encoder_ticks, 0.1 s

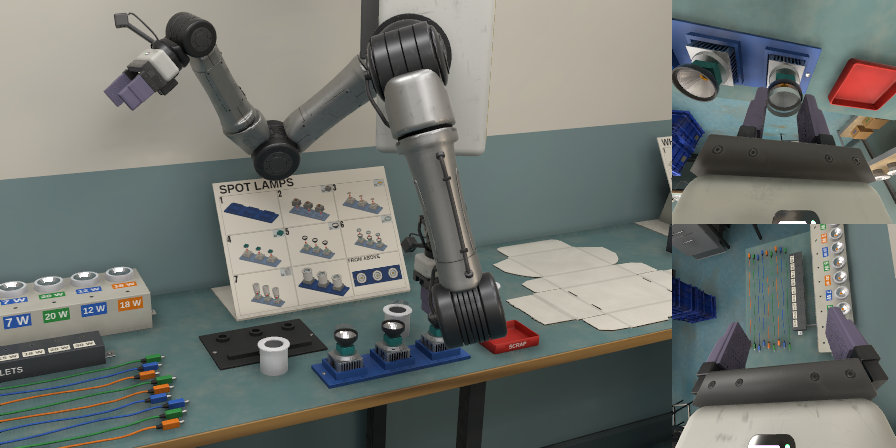R joints 44 4 -31 114 28 -94 19, 555 7 493, 63 50 -60, 56 -82 -10, 94. L joints -17 16 -87 120 -17 -102 22, -37 -15 105, 0 0 -100, -87 -49 0, 39. Torso joints 534. Base. Camera 28 1459 746, 9 -95 -31, -100 -10 1
2554,2091,1699,3346,2362,984,2261,94,1854,2232,1060,3408,1858,889,2302,39,534,0,0,2048

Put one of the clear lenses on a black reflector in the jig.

2554,2091,1698,3346,2362,983,2261,94,1854,2232,1061,3401,1859,896,2304,36,534,0,0,2048
